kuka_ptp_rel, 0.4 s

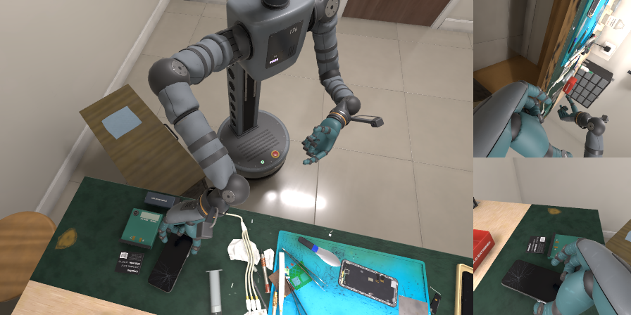R joints -44 131 16 81 -99 85 -8, 437 -547 72, 37 -45 -81, -78 -62 -1, 43, tips 15 7 125, 15 86 126, 6 44 74, -10 40 66, -22 39 59. L joints 20 12 -30 109 79 -48 112, 413 -118 99, -1 -85 53, -42 49 77, 57, tips 15 2 124, 15 -96 126, 6 -44 74, -10 -40 66, -22 -39 59. Torso joints 526. Camera 573 -455 677, -38 22 -90, 54 84 -2

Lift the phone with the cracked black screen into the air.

R: PTP_REL {A1 -12.27, A2 0.97, A3 2.24, A4 -16.01, A5 4.12, A6 -5.28, A7 -7.45}
R: GRIP(43.5)
R: SET_thumb({thumb_x 0.0, thumb_y -7.4, thumb_z -0.3})
R: SET_index({index_x -0.5, index_y 7.1, index_z -0.3})
R: SET_middle({middle_x 0.0, middle_y -0.5, middle_z 1.9})
R: SET_ring({ring_x 0.0, ring_y 0.0, ring_z 1.5})
R: SET_little({little_x 0.4, little_y 0.0, little_z 1.1})
L: PTP_REL {A1 -0.03, A2 0.03, A3 0.02, A4 0.06, A5 0.02, A6 0.00, A7 0.00}
L: GRIP(57.1)
